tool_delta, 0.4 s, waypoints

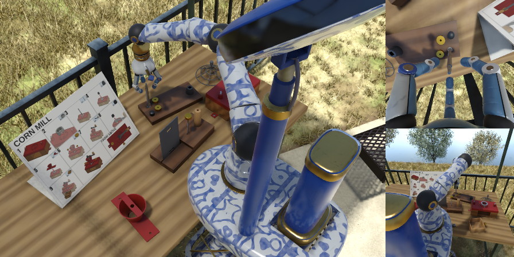R -187 1083 1120, 1 100 1, -100 1 10, 48, tips 0 -32 147, 28 16 147, -28 16 147. Base. Camera 1233, 0 77 64, 100 0 0

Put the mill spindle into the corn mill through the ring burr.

R500500551500500499465t500519500i484491500m516491500 B501500500
